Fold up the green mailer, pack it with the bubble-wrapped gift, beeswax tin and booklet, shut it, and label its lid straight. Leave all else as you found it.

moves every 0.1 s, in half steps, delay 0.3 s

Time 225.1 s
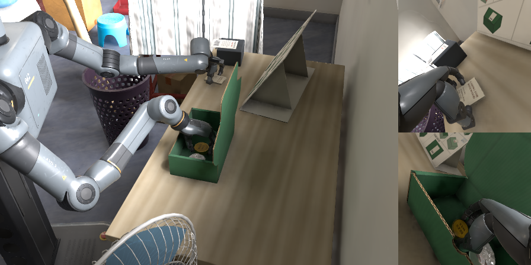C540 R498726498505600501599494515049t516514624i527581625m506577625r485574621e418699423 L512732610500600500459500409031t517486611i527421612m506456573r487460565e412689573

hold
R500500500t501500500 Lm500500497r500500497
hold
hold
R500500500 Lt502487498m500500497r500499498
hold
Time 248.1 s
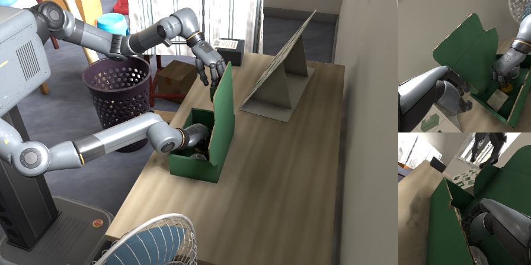C540 R499724497527593524568464564000t516548620i524553625m506551623r487551621e389682438 L505685530509599491427513567020t517471624i525436625m506435624r486435621e418685594

Li500501500
hold
L504502501
L504502501
hold
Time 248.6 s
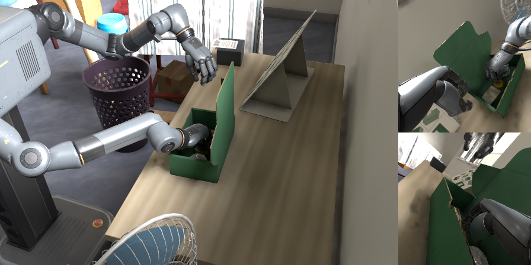C540 R499724497527593524568464564000t516548620i524553625m506551624r487551621e389682438 L497683534510599491428513569020t517471624i525434625m506435624r486435621e414686598

hold
R499500499t504515493i499485494m500494498r500502500 Lt500495500i499506500m500504500r500505500
R494472500t502502499i500496498m500502500r499507500
R480440505t501487502i501507499m500510501r499513501 L503500500t500495500i499506500m500504500
R460420508t501481503i501511500m500509500r499509500 L493500496500502500500t500496500i499506499m500504500r500505500
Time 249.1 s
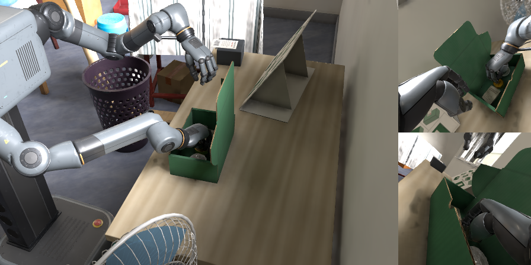C540 R499724497527593524568464564000t516548620i524553625m506551624r487551621e389682438 L497683534510599491428513569020t517471624i525435625m506435624r486435621e414686598

R447414512i501510501m500507500r499508499 L465514475494514497500t500496500i499506499m500504500r500505500
R448418509499500501500i501507501m500506500 L441532454490528493500t500496500i499506500m500505500r500505500
R455424485499502504500m500505500 L440542444489532491500t500496500m500505500r500505500
R461430457497502506500t500499500i500501499r500501500 L452542436489534494500t500495500i500503500m500505500r500505500
R471444433496504507500 L474540427489534494500t500495500m500505500
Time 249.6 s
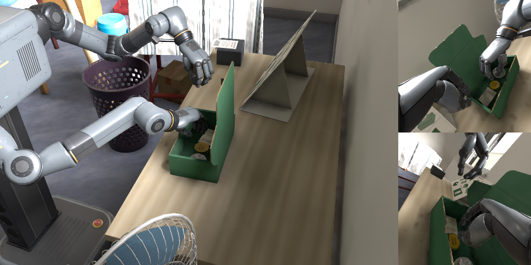C540 R490707499525594523569466564015t517530623i525563625m506561624r486563621e385683431 L493686530510599488434516573004t517464624i524445624m506442624r487443621e412687598

R483452416496504507500 L493542421487534493500t500497499i500503499m500501500
R494456411496504507500 L510542415487532493500t501488495i499508497m500503498
R503456411494504508500 L518538418489530494500t502485494i499509496m500503498
R516456413494504508500 L515522449493518496500t501494499i500504499m500501500
R528456414493504507500 L504508485496506499500t501498500i500502499
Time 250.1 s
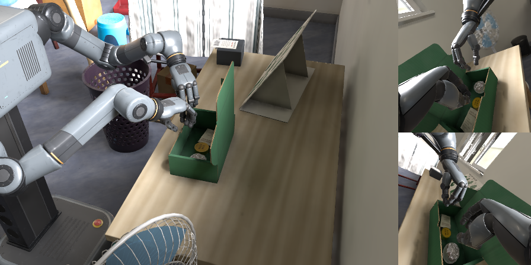C540 R482690483522596519572471563020t517529623i525565624m506565624r486565621e381680419 L484697510510596473462529588000t517460624i524448625m506448624r487448621e407694595

R537456420493504507500
R544456424494506506500 Lt501498499
R549458424494506506500
R548464429496504507500
R529478458 L501500499
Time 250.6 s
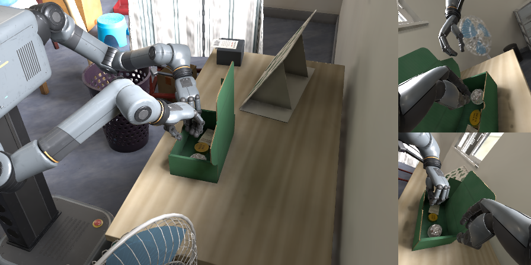C540 R489678460516598513577480561020t517529623i525565624m506565624r486565621e383668412 L486701501509594467473534590000t516459623i524448625m506448624r487448621e411695588

R509492486
hold
hold
hold
hold
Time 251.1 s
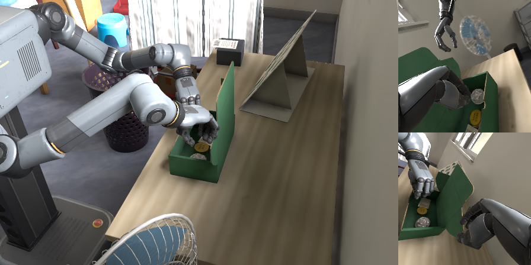C540 R497672448512599510579484560020t517529623i525565624m506565624r486565621e390658414 L487701501509594467473534590000t516459623i524448625m506448624r487448621e411695588

L497500500
R499500501 L496498499
hold
hold
hold
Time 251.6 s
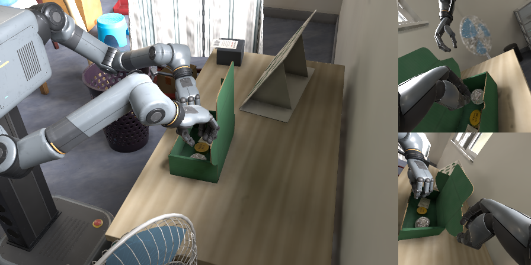C540 R497672448512599510579484559020t517529623i525565624m506565624r486565621e390658414 L486701501509594467473534590000t516459623i524448625m506448624r487448621e411695588

R518502496499502501500 L514524497
R536504491 L530548493500500497500
R543504489 L536558491
R544504488 L536558491500500500500e508506473
R543502487 L534554489
R537506489 L531552489
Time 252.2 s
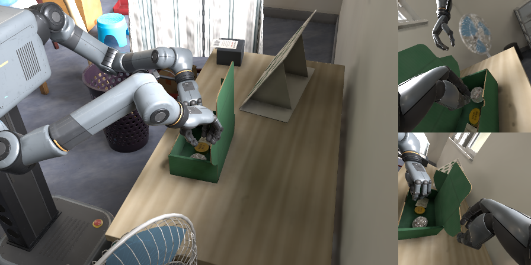C540 R499672447512599509579485559020t517529623i525565624m506565624r486565621e393655417 L488704500509594467473534590000t516459623i524448625m506448624r487448621e411695587

R523526495 L521546493
R507548499 L509538497
R499558499 L501530499
R497558497 L499524499
R500556500 L497526500t501494497i500505498m500501499
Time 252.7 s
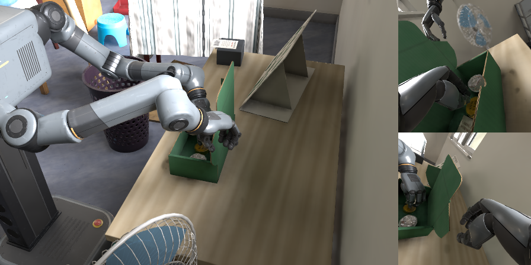C540 R510675444512599509579485559020t517529623i525565624m506565624r486565621e400648426 L498721497510594467474534590000t516459623i524448625m506448624r487448621e414696580

R501554501 L497534500t502486494i499511496m500504498
R503536500 L500532500t504478489i499517493m500508496
R504516499 Lt503481490i499517492
L500528500
Lt504482491i499517492
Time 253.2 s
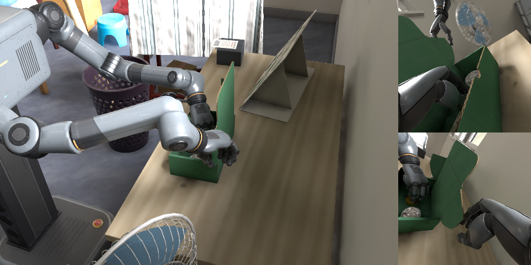C540 R510690444512599509579485559020t517529623i525565624m506565624r486565621e399655427 L498724497511594466474535590000t516454621i524446625m506447624r487448621e413696579

hold
hold
R507504499 Lt504481491
R509504497 Li499518492
R509504497500500500500
hold
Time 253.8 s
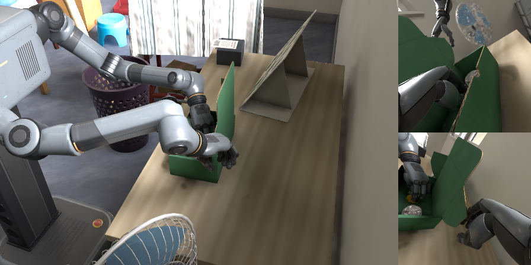C540 R510692444512599509579485559020t517529623i525565624m506565624r486565621e398656427 L498725497511593466474536590000t516452620i524447625m506448624r487448621e413697579

hold
R486506505
R463508514500502500500e458542448
R453506520500510500500
R453500529500516500500
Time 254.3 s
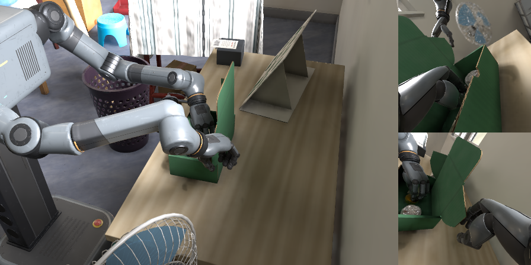C540 R510692444513599509579484559020t517529623i525565624m506565624r486565621e399656428 L498725497511593466474536590000t516452620i524447625m506447624r487448621e413697579

R458492543501526501500
R465486553501534501500
R476484559501536501500
R486484563501536501500
R481484563500530500500
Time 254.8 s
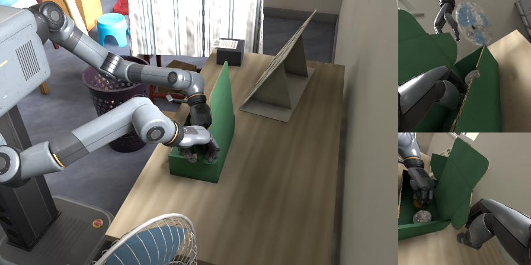C540 R497691452514599506588484545020t517529623i525565624m506565624r486565621e386667416 L498725497511593466474536590000t516452620i524447625m506447624r487448621e413696579

R465486556500520500500i500501501
R440488533499506501500
R425492512499496501500
R449496499i500501500
R486500497500496503500
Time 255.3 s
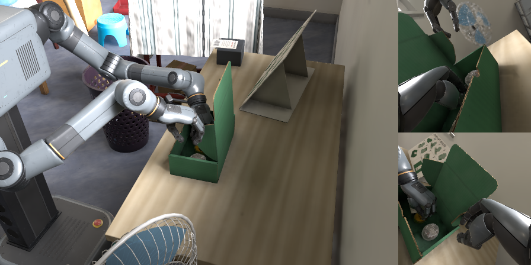C540 R487686467516599503597484520020t517529623i525565625m506565624r486565621e384674418 L498725497511593466474536590000t516451620i524447625m506447624r487448621e413696579

Ri500500499
hold
hold
R525466503500508486500
R548428509499518473500
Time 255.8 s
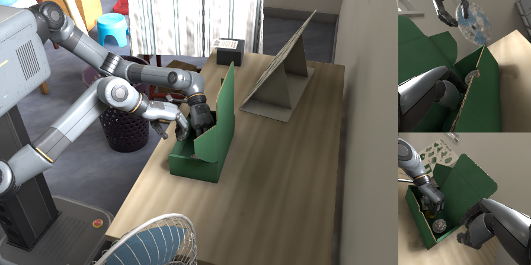C540 R478685468515599503596484522020t517529623i525565625m506565624r486565621e378677414 L498725497511593466474536590000t516451620i524447625m506447624r487448621e413696579

R556414512501520469500
R555416511501520469500
R552416511499520467500
R552420511499520467500
R551430512499520467500
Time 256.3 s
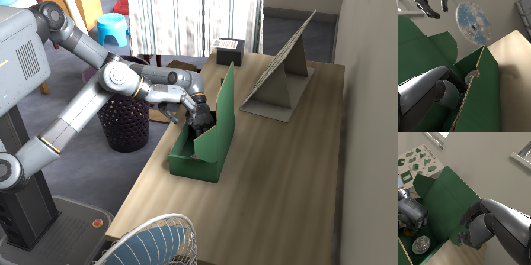C540 R487669469534594500593466511020t517529623i525565624m506565624r486565621e383674417 L498725497511593466474536590000t516451620i524447625m506447624r487448621e413696579

R549438514499520467500e528482529
R544452513499520467500
R541468513499518467500
R542490512501518469500
R548504509500518472500
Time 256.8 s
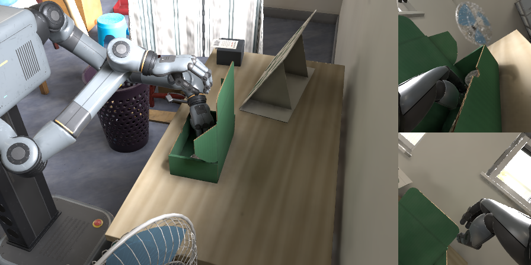C540 R499649472558581491581442496020t517529623i525565624m506565624r486565621e392669426 L498725497511593466474536590000t516451620i524447625m506447624r487448621e413696579

R569504497500512480500
R585498484499506490500
R558500485
R523504492
hold
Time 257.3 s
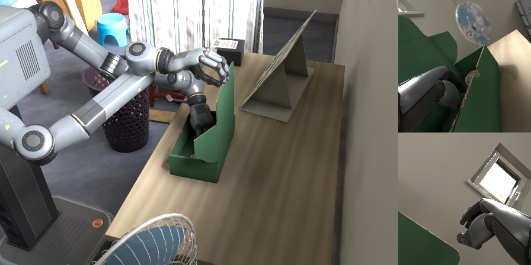C540 R515643474575563480561422484020t517529623i525565624m506565624r486565621e397668435 L498725497511593466474536590000t516451620i524447625m506447624r487448621e413696579

hold
R506504497
hold
hold
R507506499
hold
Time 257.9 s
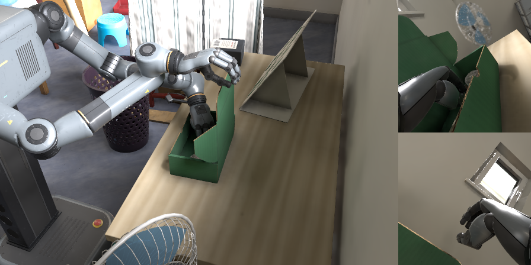C540 R519643473576562480560421484020t517529623i525565624m506565624r486565621e399665438 L498725497511593466474536590000t516451620i524447625m506447624r487448621e413696579

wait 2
R506520497e496504493
R500536497500500497500e490516490
R479540504499500490500e478534483
R453534512496500482500e468546475
R443534513493500476500
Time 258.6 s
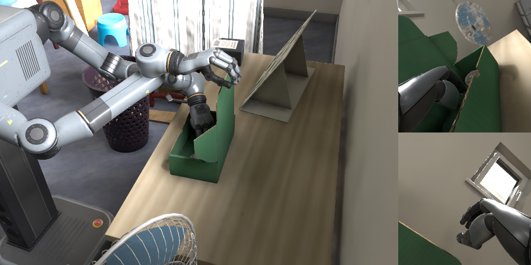C540 R519644473576562479560421484020t517529623i525565624m506565624r486565621e399665438 L498725497511593466474536590000t516451620i524447625m506447624r487448621e413696579

R445544515492500472500
R453560512492500472500t499493501
R464574509492500474500t499487503
R480590505493500479500t498479505e473526490
R499602501495500483500t498471508e483518497 Lt505481491
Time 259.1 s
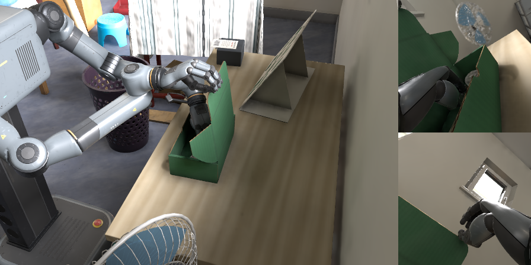C540 R506651476586545477543411488010t518539621i525565624m506565624r486565621e390677432 L498725497512593466474536590000t516451620i524447625m506447624r487448621e413697579

R514592497495500483500t498473505e496510507
R517576495495500486500t499481502e503504511
R507534496
R493490501500502503500t499491501
R480462505501502507500t499495501
